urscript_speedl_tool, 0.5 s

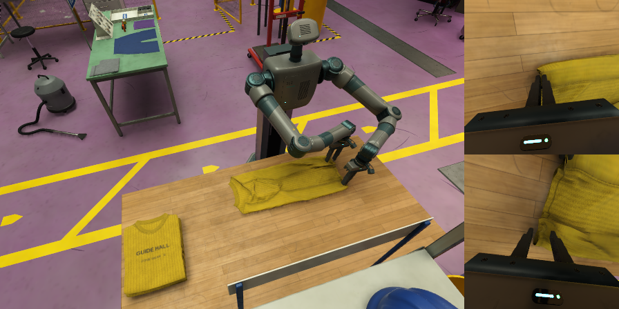R 572 1225 1006, -11 99 -3, -94 -11 -32, 45. L 608 1230 831, -21 97 -7, -92 -22 -32, 4. Base. Camera 1248, -3 75 66, 100 4 0

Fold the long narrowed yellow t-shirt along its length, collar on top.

speedl(in_tool([-0.001, 0.000, 0.005, 0.00, 0.00, 0.00]), a=5) # right
rq_move(164) # right
speedl(in_tool([0.000, 0.000, 0.000, 0.00, 0.00, 0.00]), a=5) # left
rq_move(245) # left
set_base([0.000, 0.000, 0.000])
